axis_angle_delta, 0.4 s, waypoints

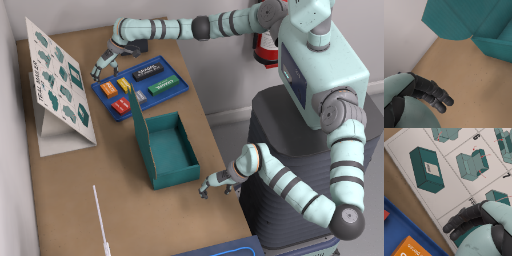R 639 -375 881, 0 0 -100, 97 22 0, 52, tips 13 7 104, 18 71 105, 4 72 105. L 432 238 932, 0 0 -100, -98 18 0, 50, tips 13 -9 104, 18 -70 106, 3 -71 105. Base. Camera 792 1074 2307, -20 -61 -77, -96 29 2

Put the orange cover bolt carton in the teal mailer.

right position: 0.0 0.0 -6.1; rotation: 0.05 0.13 0.99 3.9; gripper: 5.2; thumb: 0.0 0.1 0.0; index: 0.0 0.0 0.0; middle: 0.0 0.0 0.0
left position: 0.0 0.0 0.0; gripper: 5.0; thumb: 0.0 0.0 0.0; index: 0.0 0.0 0.0; middle: 0.0 0.0 0.0
base: 0.0 0.0 0.0
